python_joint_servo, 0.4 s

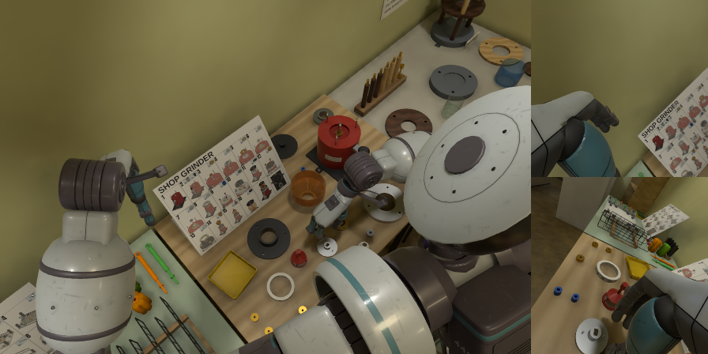R joints 72 42 -73 136 61 -65 -5, 388 44 91, -2 0 -100, 0 100 0, 32, tips 22 32 153, 34 84 154, 9 84 155. L joints 33 83 33 124 86 -95 30, 517 480 509, 0 0 -100, -100 0 0, 119, tips 21 14 152, 30 -130 154, 6 -130 154. Torso joints 448. Base. Camera -4 361 1208, 51 -18 -85, -45 -89 -9
right.servo_j([1.254, 0.726, -1.277, 2.365, 1.058, -1.139, -0.084])
right.gripper.move(0.032)
right.move_thumb(0.022, 0.032, 0.153)
right.move_index(0.034, 0.084, 0.154)
right.move_middle(0.009, 0.084, 0.155)
left.servo_j([0.567, 1.443, 0.573, 2.161, 1.498, -1.659, 0.521])
left.gripper.move(0.119)
left.move_thumb(0.021, 0.014, 0.152)
left.move_index(0.030, -0.130, 0.154)
left.move_middle(0.006, -0.130, 0.154)
torso.move(0.448)
base.move(0.000, 0.000, 0.000)

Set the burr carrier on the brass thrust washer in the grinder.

right.servo_j([1.214, 0.706, -1.306, 2.373, 0.974, -1.132, -0.063])
right.move_thumb(0.022, 0.032, 0.154)
right.move_index(0.034, 0.084, 0.155)
